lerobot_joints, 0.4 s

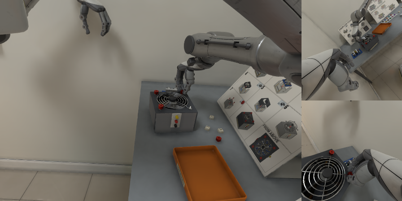R joints 43 50 -65 104 63 -40 -6, 605 -140 108, 3 2 -100, 43 90 3, 9, tips 16 38 134, 25 63 134, 6 63 135, -11 45 63. L joints 15 39 -4 133 65 -94 -9, 502 256 270, 0 0 -100, -56 83 0, 49, tips 13 -18 134, 25 -84 135, 6 -84 135, -11 -84 131. Torso joints 849. Base. Camera -1 -447 438, 69 52 -50, 63 -77 7
{"right_j1.pos": 43.0, "right_j2.pos": 49.9, "right_j3.pos": -65.2, "right_j4.pos": 103.8, "right_j5.pos": 63.0, "right_j6.pos": -40.4, "right_j7.pos": -5.8, "right_grip.pos": 9, "right_thumb_x.pos": 16.4, "right_thumb_y.pos": 37.5, "right_thumb_z.pos": 133.8, "right_index_x.pos": 25.1, "right_index_y.pos": 63.0, "right_index_z.pos": 134.4, "right_middle_x.pos": 6.0, "right_middle_y.pos": 62.9, "right_middle_z.pos": 134.6, "right_ring_x.pos": -10.8, "right_ring_y.pos": 44.7, "right_ring_z.pos": 62.8, "left_j1.pos": 14.6, "left_j2.pos": 39.5, "left_j3.pos": -4.2, "left_j4.pos": 133.2, "left_j5.pos": 64.9, "left_j6.pos": -93.9, "left_j7.pos": -9.4, "left_grip.pos": 47, "left_thumb_x.pos": 13.3, "left_thumb_y.pos": -18.5, "left_thumb_z.pos": 134.0, "left_index_x.pos": 24.8, "left_index_y.pos": -83.9, "left_index_z.pos": 135.5, "left_middle_x.pos": 6.4, "left_middle_y.pos": -83.8, "left_middle_z.pos": 135.2, "left_ring_x.pos": -11.3, "left_ring_y.pos": -84.4, "left_ring_z.pos": 131.3, "t1.pos": 849.5, "forward.pos": 0.0, "left.pos": 0.0, "turn_left.pos": 0.0}

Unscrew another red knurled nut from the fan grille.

{"right_j1.pos": 54.7, "right_j2.pos": 43.1, "right_j3.pos": -65.5, "right_j4.pos": 83.3, "right_j5.pos": 107.0, "right_j6.pos": -63.0, "right_j7.pos": -72.9, "right_grip.pos": 0, "right_thumb_x.pos": 16.0, "right_thumb_y.pos": 47.9, "right_thumb_z.pos": 130.8, "right_index_x.pos": 24.5, "right_index_y.pos": 60.2, "right_index_z.pos": 133.2, "right_middle_x.pos": 6.2, "right_middle_y.pos": 58.6, "right_middle_z.pos": 132.8, "right_ring_x.pos": -10.8, "right_ring_y.pos": 45.8, "right_ring_z.pos": 60.4, "left_j1.pos": 14.6, "left_j2.pos": 39.5, "left_j3.pos": -4.2, "left_j4.pos": 133.3, "left_j5.pos": 65.0, "left_j6.pos": -93.9, "left_j7.pos": -9.3, "left_grip.pos": 48, "left_thumb_x.pos": 13.1, "left_thumb_y.pos": -18.2, "left_thumb_z.pos": 134.0, "left_index_x.pos": 24.7, "left_index_y.pos": -83.9, "left_index_z.pos": 135.2, "left_middle_x.pos": 6.8, "left_middle_y.pos": -83.8, "left_middle_z.pos": 135.3, "left_ring_x.pos": -11.3, "left_ring_y.pos": -83.9, "left_ring_z.pos": 131.3, "t1.pos": 849.3, "forward.pos": 0.0, "left.pos": 0.0, "turn_left.pos": 0.0}
